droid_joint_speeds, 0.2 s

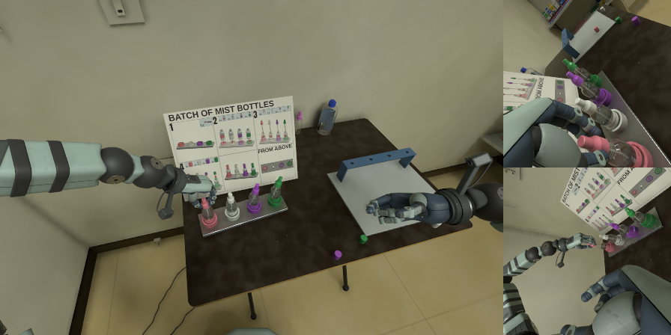R joints 155 54 -27 113 -70 -63 58, 331 -230 326, -47 82 32, 53 55 -64, 22, tips 13 16 105, 13 63 106, 5 37 62, -8 34 55. L joints 127 38 32 112 12 -10 -77, 479 131 125, -1 -1 -100, -50 87 0, 14, tips 13 -24 104, 20 -51 105, 4 -51 105, -8 -36 46. Torso joints 665. Base. Head 0 48. Camera 133 -1 661, 67 0 -74, 0 -100 0

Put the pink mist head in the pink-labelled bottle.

[0.00, 0.00, 0.00, 0.00, 0.00, 0.00, 0.00, 0.73, 0.000, 0.000, 0.000, 0.000, 0.000, 0.000, 0.000, 0.000, 0.000, 0.000, 0.000, 0.000, -0.11, -0.02, -0.02, -0.03, -0.06, 0.06, -0.05, 1.00, 0.000, 0.000, 0.000, 0.000, 0.000, 0.000, 0.000, 0.000, 0.000, 0.000, 0.000, 0.000, 0.000, 0.000, 0.000, 0.00, 0.00, 0.00]
